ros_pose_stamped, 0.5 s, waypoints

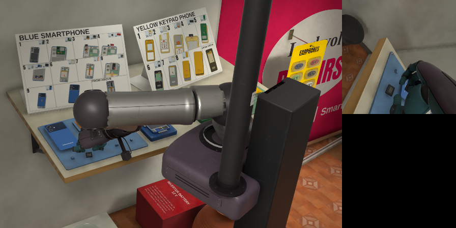R 536 78 24, 51 -28 -81, 51 86 2, 12, tips 17 28 106, 18 66 108, 6 44 75, -10 40 66, -21 39 60. Base. Camera -525 971 1042, 53 -66 -53, -75 -66 7
pose: {position: {x: 0.5356, y: 0.0780, z: 0.0242}, orientation: {x: 0.252, y: 0.917, z: -0.073, w: 0.299}}
gripper: {position: 0.0117}
thumb: {thumb_x: 0.0169, thumb_y: 0.0281, thumb_z: 0.1062}
index: {index_x: 0.0175, index_y: 0.0660, index_z: 0.1075}
middle: {middle_x: 0.0065, middle_y: 0.0437, middle_z: 0.0745}
ring: {ring_x: -0.0097, ring_y: 0.0401, ring_z: 0.0665}
little: {little_x: -0.0209, little_y: 0.0393, little_z: 0.0596}
base: {forward: 0.0000, left: 0.0000, turn_left: 0.000}

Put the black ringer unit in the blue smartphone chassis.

pose: {position: {x: 0.5369, y: 0.0754, z: 0.0065}, orientation: {x: 0.256, y: 0.918, z: -0.074, w: 0.293}}
gripper: {position: 0.0115}
index: {index_x: 0.0173, index_y: 0.0652, index_z: 0.1077}
middle: {middle_x: 0.0056, middle_y: 0.0438, middle_z: 0.0742}
ring: {ring_x: -0.0097, ring_y: 0.0402, ring_z: 0.0668}
little: {little_x: -0.0207, little_y: 0.0393, little_z: 0.0597}
